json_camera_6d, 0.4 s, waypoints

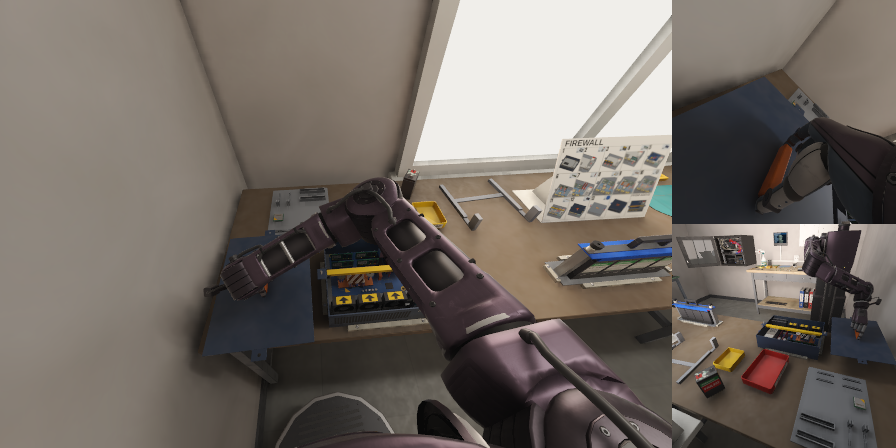R -189 144 609, 0 67 74, -14 -74 66, 46, tips 13 -1 105, 13 76 106, 5 38 53, -8 35 47, -18 35 43. Base. Head -12 48. Camera 657, 0 -67 -74
{"arm": {"position": [-0.189, 0.144, 0.609], "rotation": [-0.991, 0.104, -0.088, -0.136, -0.737, 0.663], "gripper": 0.046, "thumb": [0.013, -0.001, 0.105], "index": [0.013, 0.076, 0.106], "middle": [0.005, 0.038, 0.053], "ring": [-0.008, 0.035, 0.047], "little": [-0.018, 0.035, 0.043]}, "base": [0.000, 0.000, 0.000], "head": [-0.211, 0.837]}

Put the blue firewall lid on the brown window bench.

{"arm": {"position": [-0.198, 0.195, 0.664], "rotation": [-0.995, 0.073, -0.064, -0.097, -0.737, 0.669], "gripper": 0.031, "thumb": [0.013, 0.016, 0.107], "index": [0.014, 0.056, 0.105], "middle": [0.005, 0.038, 0.053], "ring": [-0.008, 0.035, 0.047], "little": [-0.018, 0.035, 0.043]}, "base": [0.000, 0.000, 0.000], "head": [-0.210, 0.837]}
